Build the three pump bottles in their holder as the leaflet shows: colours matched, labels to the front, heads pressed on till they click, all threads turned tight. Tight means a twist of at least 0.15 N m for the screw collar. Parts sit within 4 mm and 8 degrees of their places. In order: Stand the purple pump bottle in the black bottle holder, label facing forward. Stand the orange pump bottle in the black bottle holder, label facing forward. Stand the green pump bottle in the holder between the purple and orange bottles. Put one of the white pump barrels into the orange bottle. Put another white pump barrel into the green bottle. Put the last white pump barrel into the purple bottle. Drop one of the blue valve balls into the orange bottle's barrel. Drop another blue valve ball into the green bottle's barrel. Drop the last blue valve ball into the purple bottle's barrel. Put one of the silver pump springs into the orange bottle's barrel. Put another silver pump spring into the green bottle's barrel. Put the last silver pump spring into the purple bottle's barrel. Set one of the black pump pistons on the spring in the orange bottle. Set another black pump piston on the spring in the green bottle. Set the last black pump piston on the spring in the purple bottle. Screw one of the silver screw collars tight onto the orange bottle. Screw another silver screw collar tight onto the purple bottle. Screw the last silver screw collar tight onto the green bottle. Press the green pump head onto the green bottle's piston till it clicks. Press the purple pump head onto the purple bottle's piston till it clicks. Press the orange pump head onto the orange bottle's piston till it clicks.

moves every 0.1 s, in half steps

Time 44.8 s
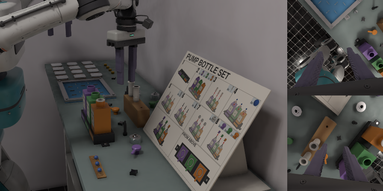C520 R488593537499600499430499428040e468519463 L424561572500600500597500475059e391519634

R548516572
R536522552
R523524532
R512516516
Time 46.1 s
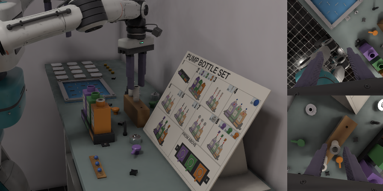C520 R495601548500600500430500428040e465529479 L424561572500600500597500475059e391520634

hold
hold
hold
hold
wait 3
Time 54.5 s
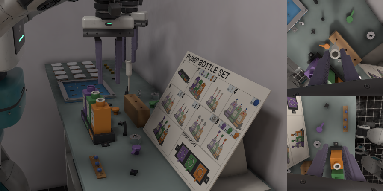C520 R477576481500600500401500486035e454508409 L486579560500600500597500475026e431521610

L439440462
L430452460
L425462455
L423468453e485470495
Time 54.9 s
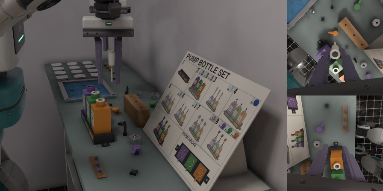C520 R477576481500600500401500486035e454508409 L471568550501600500597499475026e428514610

L425476455e487472495
L432486457e491478494
L448500466
L465510479
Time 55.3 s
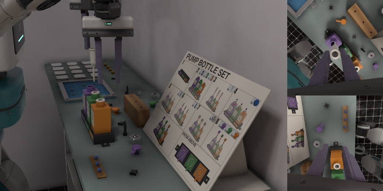C520 R477576481500600500401500486035e454508409 L457566542500600500597500475026e425509609

L483512489
L495510497
L500506500
hold
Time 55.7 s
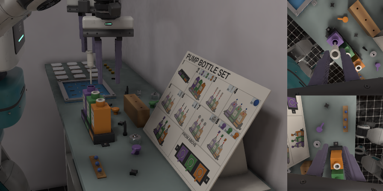C520 R477576481500600500401500486035e454508409 L456568541500600500597500475026e425510609

hold
L500528500
L500558498
L500574498
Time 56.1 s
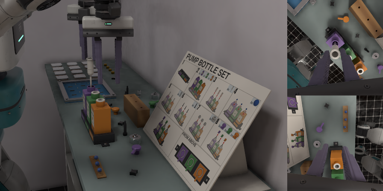C520 R477576481500600500401500486035e454508409 L456574541500600500597500475026e427512610

L500574500
L500558500e507518505
L500540500
R500500500 L500540500
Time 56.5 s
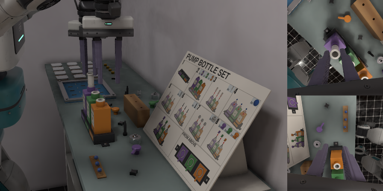C520 R477576481500600500401500486035e454508409 L456587541500600500597500475026e429517611

L500548500
L500546500
L500536500500500500510
L500520500500500500509
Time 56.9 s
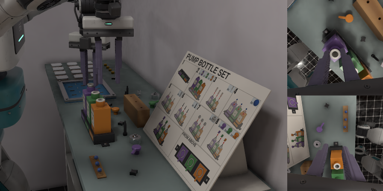C520 R477576481500600500401500486035e454508409 L456597541500600500597500475026e431521611

L500506500
hold
hold
hold
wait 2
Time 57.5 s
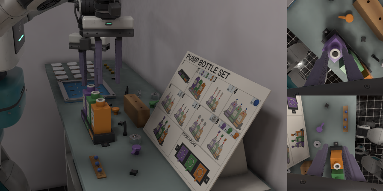C520 R477576481500600500401500486035e454508409 L456598541500600500597500475035e431522611

R495512478 L497472505
R493530457500500500493 L494444509
R489552441 L482426522
R489572437500500500488 L471424539e451470531
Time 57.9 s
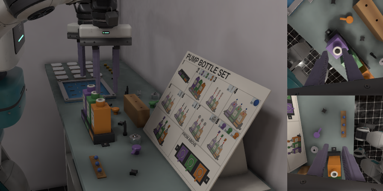C520 R476580475500600500401500486034e452513402 L455590542500600500597500475035e427518614

R489584441 L466430550
R490588445e480546453 L464444553
R491590449e481544459 L469472546
R492592455e485544466 L476494534
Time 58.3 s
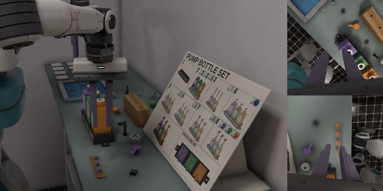C520 R474599462500600500401500486023e448523391 L447576553501600500597499475035e415516622

R494590462 L489502517
R494586471
R496570482
R498550492e503530493
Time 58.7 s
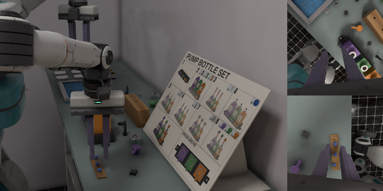C520 R473620454500600500401500486023e446532387 L445576556500600500597500475035e413516624

R499526496e501524496
R500508498
L500500500
hold
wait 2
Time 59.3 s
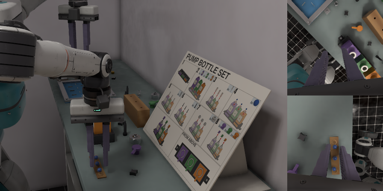C520 R472624453500600500401500486023e447535386 L445576556500600500597500475035e413516624

R500510502
R502520502
R502522500
R500518500
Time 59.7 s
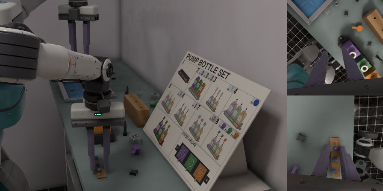C520 R473627454500600500401500486023e448536387 L445576556500600500597500475035e413516624

hold
hold
hold
R502500500500500500484
hold
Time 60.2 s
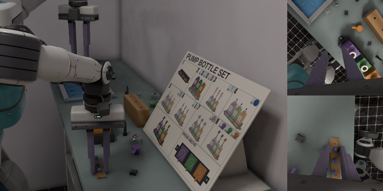C520 R473628454500600500401500486023e448536387 L445576556500600500597500475035e413516624

R500500500
hold
hold
hold
R500500500500500500504
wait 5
R499472506
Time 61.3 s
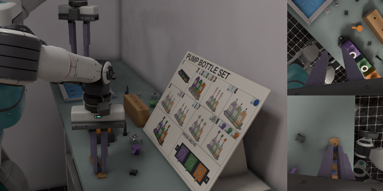C520 R473628454500600500401500486010e448536387 L445576556500600500597500475035e413516624

R497442517
R496426538
R494424559
R495428573e538448555
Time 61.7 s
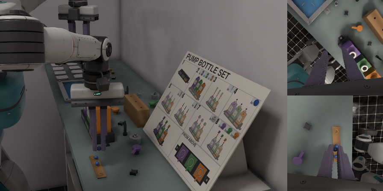C520 R472615460500600500401500486010e451530391 L445576556500600500597500475035e413516624

R494434579e538446565
R494440585
R492446588
R492450590
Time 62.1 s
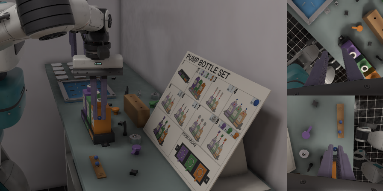C520 R471601477500600499401500486010e459519407 L445576556500600500597500475035e413516624

R493452591
R492458590e519466582
R492468586e515470579
R494484569
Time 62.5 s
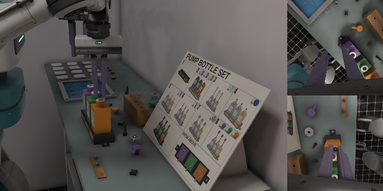C520 R469591497500600499401500486010e464512426 L445576556500600500597500475035e413516624

R495498546
R499508523
R501508506
R502506500
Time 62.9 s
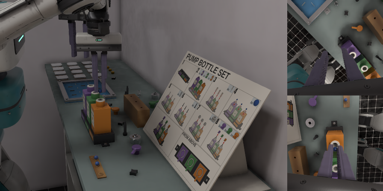C520 R468591506500600500401500486010e465512432 L445576556500600500597500475035e413516624

hold
hold
hold
R500512500
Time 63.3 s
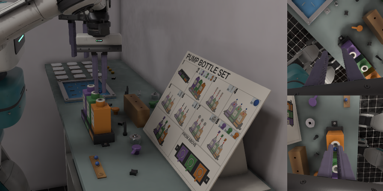C520 R468592506500600500401500486010e466512432 L445576556500600500597500475035e413516624

R500524500
R500526500
R500522500500500500510
R498512500500500500509
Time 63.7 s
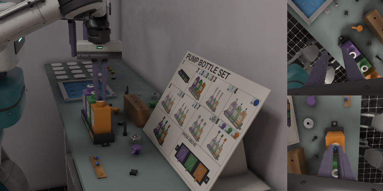C520 R468597506500600500401500486010e467514432 L445576556500600500597500475035e413516624

hold
hold
hold
hold
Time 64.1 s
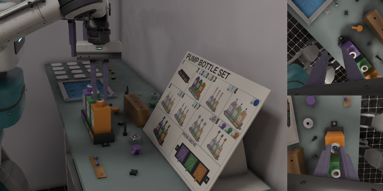C520 R468597506500600500401500486019e467515432 L445576556500600500597500475035e413516624

hold
hold
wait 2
R501490475 L495484524
R503482448500500500503 L490470549
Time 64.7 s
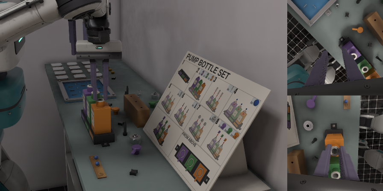C520 R468595502500600500401500486019e466514430 L445574560500600500597500475035e412517625

R502496424 L486480570
R504516405e472514408 L485500581
R505534399e467522405 L487516566
R503542401 L492524541
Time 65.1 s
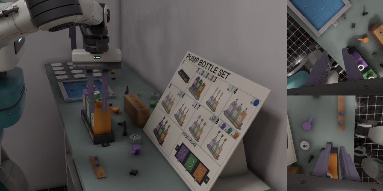C520 R469599484500600500401500486022e461518411 L442573573500600499597500475035e399523633

R503554407 L496518519
R504564415 L499508506
R503572430
R500576445
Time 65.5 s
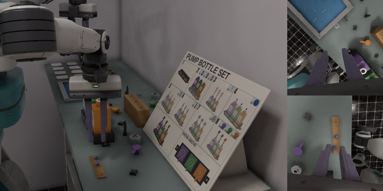C520 R470614464500600500401500486022e453528394 L441576576500600500597500475035e397525635

R501566467e492526483
R501550485
R501526496 L500500500
R500508500
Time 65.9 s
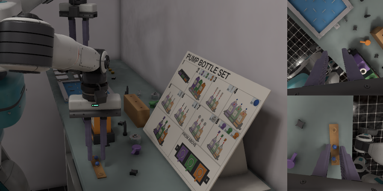C520 R470624461500600500401500486022e453533392 L441576576500600500597500475035e398525635

hold
hold
R502510500
R502520502
R500522502
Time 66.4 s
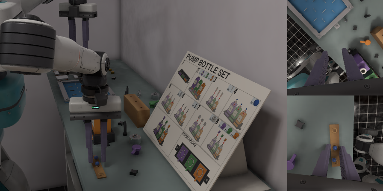C520 R470626461500600500401500486022e453534393 L441576576500600500597500475035e398525634

R500518500
hold
R500502500
R500500500500500500485
hold
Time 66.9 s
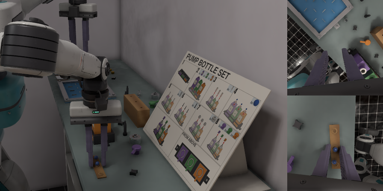C520 R470628461500600500401500486022e454535393 L441576576500600500597500475035e398525635

hold
hold
hold
hold
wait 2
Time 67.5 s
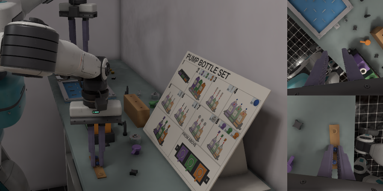C520 R470628461500600500401500486010e454535393 L441576576500600500597500475035e398525635

R500472508
R498442519
R494426540e511462524
R492424559500500500500e522452544
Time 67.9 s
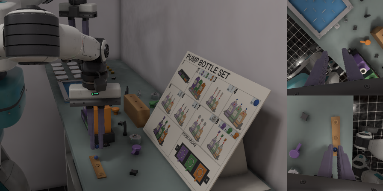C520 R469615468500600500401500486010e455530395 L441576576500600500597500475035e398525634

R491426573e529450559
R488432580e531454567
R489438584e530460571
R488444586e524460577
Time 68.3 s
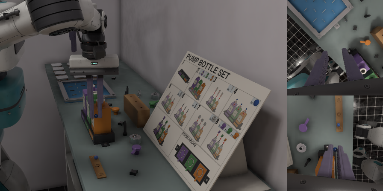C520 R467602483500600499401500486010e461519410 L441576576500600500597500475035e398525634

R488446588e519462580
R489450590e516466583
R487456595e512472587
R487462595e509476588
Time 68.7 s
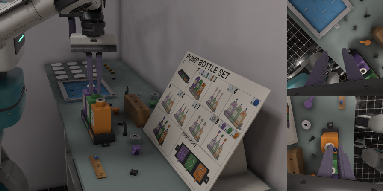C520 R465591503500600499401500486010e465511430 L441576576500600500597500475035e398525634

R487472595e505484589
R488484588e501492584
R491506563
R496524538
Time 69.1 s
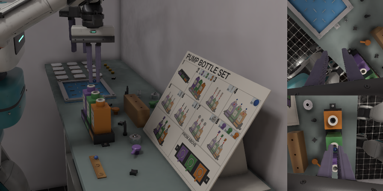C520 R462588521500600499401500486010e465510448 L441576576500600500597500475035e398525634

R501524516
R501514504
hold
hold
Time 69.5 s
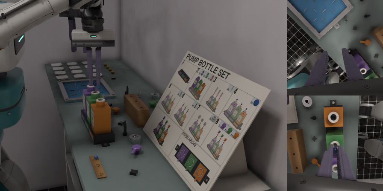C520 R462591523500600500401500486010e466511450 L441576576500600500597500475035e398525634

hold
R502512500
R502524500
R500526500
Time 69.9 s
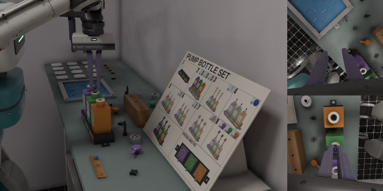C520 R462595523500600500401500486010e467512450 L441576576500600500597500475035e398525634

R500522500500500500510
R500512500500500500508
hold
hold
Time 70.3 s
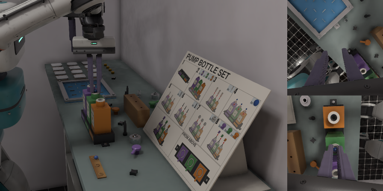C520 R462597523500600500401500486014e467514450 L441576576500600500597500475035e398525634

hold
R500500500
hold
hold
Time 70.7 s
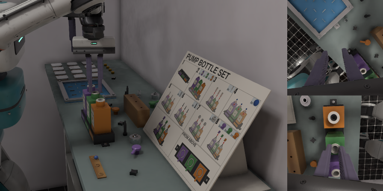C520 R462597523500600500401500486018e467514450 L441576576500600500597500475035e398525634

hold
hold
R500496498 L499498504
R501476487 L497484523
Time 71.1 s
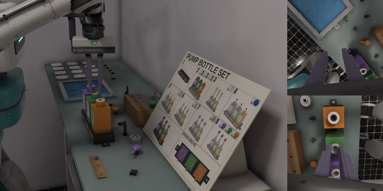C520 R462597523500600500401500486018e467513450 L441576576500600500597500475035e397526635

R502458473500500500503 L491472545
R506462443 L486480568e445518520
R511478418 L485500581
R510498404 L487516566
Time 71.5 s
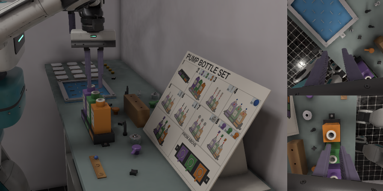C520 R464589509500600500401500486021e466511437 L438573592500600499597500475035e387530638

R510514404e484508405 L492526541
R511526406 L496518519
R511534408 L499506506
R510546412
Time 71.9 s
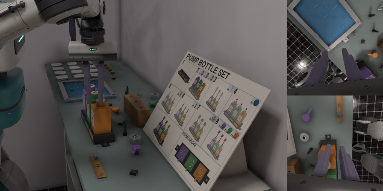C520 R466596488500600501401500486021e462515416 L438576595500600500597500475035e382534640

R509556418
R509564428
R507572439e484536452
R506578454
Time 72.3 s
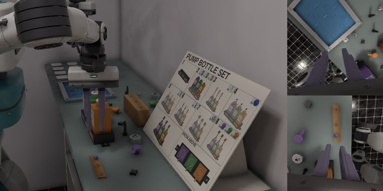C520 R468611473500600500401500486021e458524402 L438576595500600500597500475035e382534640

R504578469
R501564484
R500546492
R502524498
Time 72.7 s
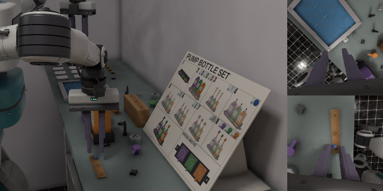C520 R468623470500600500401500486021e458531400 L438576595500600500597500475035e382534640

hold
R500500500
hold
R500502500
R500510502
